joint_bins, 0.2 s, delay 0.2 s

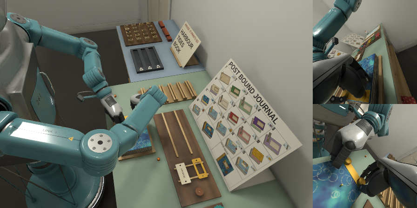R joints 88 28 -92 78 117 -62 -68, 500 -58 60, -1 3 -100, -31 95 3, 14, tips 12 32 124, 22 63 125, 4 58 124. L joints 61 20 -79 115 30 -56 33, 407 -97 53, 12 -22 -97, -48 84 -25, 0, tips 21 -44 80, 19 -39 120, 6 -44 75. Torso joints 258. Base. Camera 425 -648 781, 17 65 -74, 97 -25 1

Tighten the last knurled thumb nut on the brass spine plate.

138 138 112 150 110 158 178 2 128 128 128 128 128 128 128 128 128 129 128 128 129 129 127 128 0 128 128 128 128 128 128 128 128 128 127 128 128 128
